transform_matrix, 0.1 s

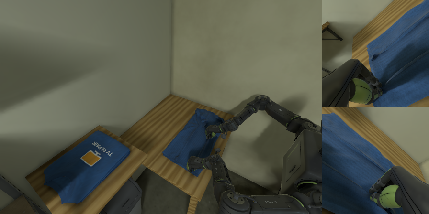R 539 -140 832, 11 0 -99, 99 1 11, 0, tips 13 42 125, 21 52 126, 1 50 126, -13 47 121, -28 49 109. L 531 154 831, 10 1 -99, -99 0 -10, 0, tips 14 -36 125, 21 -50 125, 4 -50 126, -13 -48 121, -28 -49 109. Base. Camera 371 714 1745, 46 -65 -60, -83 -56 -2
right matrix: -0.011 0.994 0.109 0.539 1.000 0.010 0.003 -0.140 0.002 0.109 -0.994 0.832; gripper: 0.000; thumb: 0.013 0.042 0.125; index: 0.021 0.052 0.126; middle: 0.001 0.050 0.126; ring: -0.013 0.047 0.121; little: -0.028 0.049 0.109
left matrix: 0.005 -0.995 0.102 0.531 -1.000 -0.004 0.007 0.154 -0.007 -0.102 -0.995 0.831; gripper: 0.000; thumb: 0.014 -0.036 0.125; index: 0.021 -0.050 0.125; middle: 0.004 -0.050 0.126; ring: -0.013 -0.048 0.121; little: -0.028 -0.049 0.109
base: 0.000 0.000 0.000

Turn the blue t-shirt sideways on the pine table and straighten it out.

right matrix: -0.011 0.993 0.120 0.540 1.000 0.010 0.005 -0.141 0.004 0.120 -0.993 0.830; thumb: 0.019 0.073 0.110; index: 0.019 0.033 0.118; middle: 0.005 0.039 0.120
left matrix: 0.005 -0.993 0.116 0.533 -1.000 -0.004 0.006 0.154 -0.006 -0.116 -0.993 0.829; thumb: 0.019 -0.070 0.110; index: 0.019 -0.032 0.117; middle: 0.005 -0.040 0.121; ring: -0.013 -0.047 0.121
